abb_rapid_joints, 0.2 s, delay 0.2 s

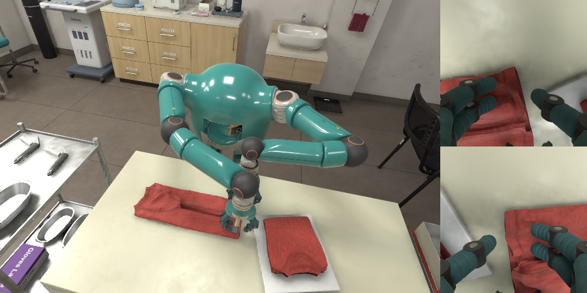R joints 127 10 -79 46 -80 92 -27, 533 143 799, -11 -1 -99, 0 -100 1, 37, tips 0 -28 146, 12 26 147, -12 26 147. L joints 111 69 -72 129 -91 87 161, 429 141 801, 9 0 -100, 25 97 2, 37, tips 0 28 146, 12 -26 147, -12 -26 147. Torso joints 320. Base. Camera 1024 155 1545, -75 -14 -64, -22 97 5
T_ROB_R: MoveAbsJ [127.3,9.8,-78.8,46.0,-80.1,92.1,-26.5], vmax, fine, tool0;
T_ROB_R: g_MoveTo 36.7;
T_ROB_R: Set_thumb [0.0,-27.7,145.7];
T_ROB_R: Set_index [11.5,26.3,147.0];
T_ROB_R: Set_middle [-11.5,26.1,146.7];
T_ROB_L: MoveAbsJ [111.4,69.5,-71.6,128.7,-91.0,86.9,160.9], vmax, fine, tool0;
T_ROB_L: g_MoveTo 36.6;
T_ROB_L: Set_thumb [0.0,27.5,145.5];
T_ROB_L: Set_index [11.5,-26.2,146.7];
T_ROB_L: Set_middle [-11.5,-26.1,146.6];
Set_torso [319.9];
Set_base [0.0,0.0,0.0];

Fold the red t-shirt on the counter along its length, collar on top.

T_ROB_R: MoveAbsJ [127.3,9.3,-78.9,45.2,-80.3,92.0,-27.1], vmax, fine, tool0;
T_ROB_R: g_MoveTo 37.0;
T_ROB_R: Set_thumb [0.0,-27.8,145.7];
T_ROB_R: Set_index [11.5,26.5,146.9];
T_ROB_R: Set_middle [-11.5,25.7,146.7];
T_ROB_L: MoveAbsJ [111.3,69.3,-71.6,128.7,-91.3,86.9,161.6], vmax, fine, tool0;
T_ROB_L: Set_thumb [0.0,27.7,145.5];
T_ROB_L: Set_index [11.5,-26.3,146.7];
T_ROB_L: Set_middle [-11.5,-25.7,146.5];
